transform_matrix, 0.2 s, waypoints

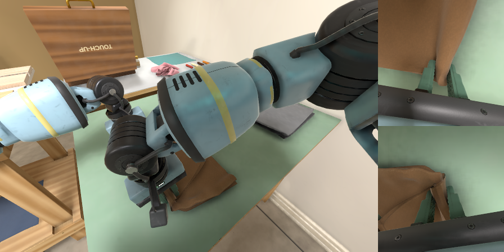R 420 10 18, 7 -19 -98, -40 90 -20, 22. L 612 98 19, -3 -24 -97, -41 89 -21, 22. Base. Head -9 39. Camera 237 -12 385, 77 -12 -63, -15 -99 0
right matrix: -0.915 -0.397 0.073 0.420 -0.403 0.895 -0.189 0.010 0.010 -0.203 -0.979 0.018; gripper: 0.022
left matrix: -0.914 -0.406 -0.025 0.612 -0.389 0.890 -0.238 0.098 0.119 -0.208 -0.971 0.019; gripper: 0.022
base: 0.000 0.000 0.000
head: -0.150 0.681

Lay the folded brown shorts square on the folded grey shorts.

right matrix: -0.915 -0.393 0.091 0.423 -0.403 0.882 -0.244 0.006 0.016 -0.260 -0.966 0.016; gripper: 0.015
left matrix: -0.916 -0.401 -0.007 0.615 -0.383 0.879 -0.283 0.096 0.120 -0.257 -0.959 0.016; gripper: 0.016
head: -0.149 0.682
